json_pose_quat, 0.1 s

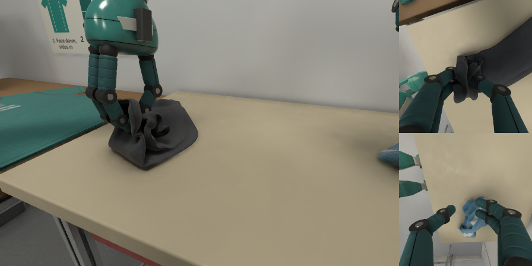R 427 -81 976, 0 1 -100, 100 -1 0, 36, tips 0 -27 146, 12 26 146, -12 26 147. L 385 221 850, -13 2 -99, 95 -27 -13, 3, tips 0 12 146, 12 -8 147, -12 -7 147. Base. Head 22 26. Camera 183 34 952, 84 33 -43, 37 -93 0
{"right": {"position": [0.427, -0.081, 0.976], "rotation": [0.005, -0.710, -0.704, -0.001], "gripper": 0.036, "thumb": [0.000, -0.027, 0.146], "index": [0.012, 0.026, 0.146], "middle": [-0.012, 0.026, 0.147]}, "left": {"position": [0.385, 0.221, 0.850], "rotation": [0.048, -0.795, -0.603, 0.046], "gripper": 0.003, "thumb": [0.000, 0.012, 0.146], "index": [0.012, -0.008, 0.147], "middle": [-0.012, -0.007, 0.147]}, "base": [0.000, 0.000, 0.000], "head": [0.381, 0.449]}

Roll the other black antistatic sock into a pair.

{"right": {"rotation": [0.005, -0.710, -0.704, -0.002], "thumb": [0.000, -0.028, 0.145], "index": [0.012, 0.027, 0.147], "middle": [-0.012, 0.027, 0.147]}, "left": {"position": [0.392, 0.222, 0.858], "rotation": [0.098, -0.769, -0.626, 0.087], "gripper": 0.000, "thumb": [0.000, -0.002, 0.140], "index": [0.012, 0.003, 0.142], "middle": [-0.012, 0.004, 0.142]}, "head": [0.380, 0.449]}
